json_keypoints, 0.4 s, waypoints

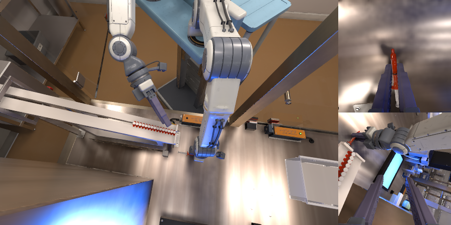R 632 405 325, 3 84 -55, 2 55 84, 42. L 565 539 17, 0 0 -100, 71 71 0, 9. Camera 706 549 785, -20 -32 -92, -81 59 -3
{"right": {"points": [628.7, 304.3, 390.6, 631.6, 387.7, 299.0, 632.7, 421.6, 350.8]}, "left": {"points": [564.9, 539.1, 136.6, 574.8, 549.3, 16.6, 554.2, 528.8, 16.6]}}

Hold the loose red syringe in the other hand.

{"right": {"points": [632.3, 318.6, 376.5, 635.6, 407.2, 290.3, 636.4, 437.4, 342.1]}, "left": {"points": [623.0, 579.6, 242.1, 624.6, 574.0, 121.8, 613.5, 557.5, 124.1]}}
